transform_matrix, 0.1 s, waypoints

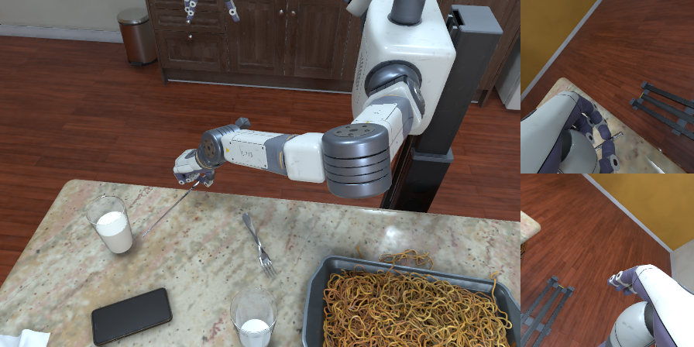R 521 6 347, 0 0 -100, 100 0 0, 96, tips 15 -12 123, 21 106 124, 4 106 125, -13 107 122, -28 104 102. L 515 315 56, 0 0 -100, -91 41 0, 0, tips 18 -36 106, 20 -52 107, 6 -45 63, -10 -43 56, -22 -42 51. Camera 264 971 811, 10 -68 -73, -99 -14 0
right matrix: -0.001 1.000 -0.001 0.521 1.000 0.001 0.000 0.006 0.000 -0.001 -1.000 0.347; gripper: 0.096; thumb: 0.015 -0.012 0.123; index: 0.021 0.106 0.124; middle: 0.004 0.106 0.125; ring: -0.013 0.107 0.122; little: -0.028 0.104 0.102
left matrix: -0.409 -0.913 -0.004 0.515 -0.913 0.409 -0.001 0.315 0.003 0.004 -1.000 0.056; gripper: 0.000; thumb: 0.018 -0.036 0.106; index: 0.020 -0.052 0.107; middle: 0.006 -0.045 0.063; ring: -0.010 -0.043 0.056; little: -0.022 -0.042 0.051

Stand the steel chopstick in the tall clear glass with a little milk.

right matrix: -0.001 1.000 0.000 0.520 1.000 0.001 0.001 0.006 0.001 0.000 -1.000 0.348
left matrix: -0.298 -0.954 -0.020 0.513 -0.953 0.299 -0.052 0.318 0.056 0.004 -0.998 0.133; thumb: 0.019 -0.047 0.101; index: 0.021 -0.043 0.101; ring: -0.011 -0.044 0.055
